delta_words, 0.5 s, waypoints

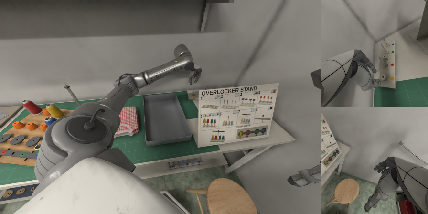R 310 231 46, 0 100 0, 99 0 -10, 104, tips 9 -10 133, 25 112 135, 7 113 135, -11 113 131. L 228 397 654, 5 100 4, -87 7 -48, 12, tips 15 -31 134, 17 -71 135, 7 -47 80, -11 -43 71. Base. Camera 554, 0 70 71, 100 0 0

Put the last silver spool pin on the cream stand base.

R right 0 tipaway 0i500500500m500500500r500500500 L left 153 up 5 near 44 tipnear 1 cw 1 open 1t500500500i499500500m500500500r500500500 B500500500
